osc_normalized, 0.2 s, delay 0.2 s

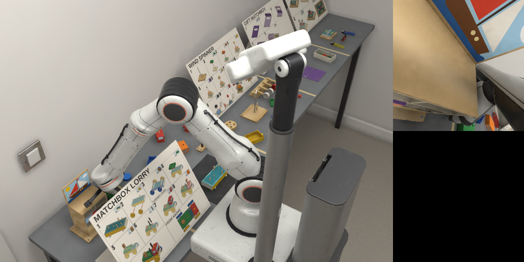R 593 98 24, -11 -36 -93, 96 -29 0, 45, tips 22 20 177, 22 112 178, 8 62 106, -14 58 93, -30 55 85. Base. Camera -308 801 1279, 44 -61 -66, -82 -57 -2

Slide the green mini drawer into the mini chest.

[0.000, 0.000, 0.000, 0.000, 0.000, 0.000, 0.59, 0.000, 0.016, -0.002, 0.000, -0.009, 0.000, 0.003, 0.000, -0.015, 0.004, 0.000, -0.013, 0.001, 0.004, -0.014, 0.000, 0.000, 0.000]
